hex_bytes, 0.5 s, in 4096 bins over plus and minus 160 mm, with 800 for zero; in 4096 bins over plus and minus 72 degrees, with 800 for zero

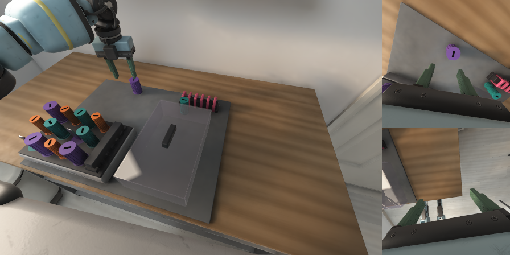R 330 140 136, 0 100 0, 98 0 -20, 110. L -240 328 500, 1 100 -1, 100 -1 0, 54. Base. Head 11 52. Camera 1223, 0 79 61, 100 0 0

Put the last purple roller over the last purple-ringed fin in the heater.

800800800800800800000971892854805805800813800800800800800
